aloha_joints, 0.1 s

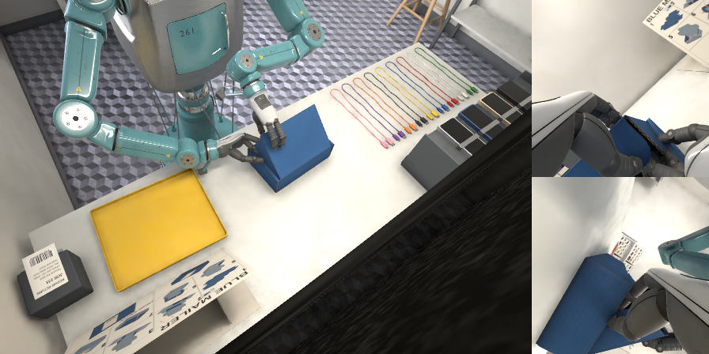R joints 61 43 -92 94 37 22 -60, 528 -45 82, 86 48 -18, -47 88 10, 0, tips 15 36 123, 21 49 125, 5 52 122. L joints 64 13 -78 108 -2 -94 76, 528 -14 140, 39 1 -92, -92 4 -39, 49, tips 15 -10 124, 21 -74 126, 4 -74 125. Torso joints 266. Base. Camera 928 -397 890, -36 34 -87, 61 79 6
[1.113, 0.219, -1.369, 1.891, -0.043, -1.637, 1.332, 0.51, 0.015, -0.010, 0.124, 0.021, -0.074, 0.126, 0.004, -0.074, 0.125, 1.061, 0.753, -1.610, 1.634, 0.649, 0.382, -1.053, 0.00, 0.015, 0.036, 0.123, 0.021, 0.049, 0.125, 0.005, 0.052, 0.122, 0.266, 0.000, 0.000, 0.000]

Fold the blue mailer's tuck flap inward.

[1.098, 0.230, -1.417, 1.888, -0.158, -1.611, 1.371, 0.40, 0.015, -0.019, 0.124, 0.021, -0.072, 0.125, 0.004, -0.071, 0.124, 1.074, 0.750, -1.628, 1.625, 0.640, 0.392, -1.039, 0.00, 0.022, 0.057, 0.116, 0.018, 0.024, 0.111, 0.005, 0.048, 0.119, 0.265, 0.000, 0.000, 0.000]
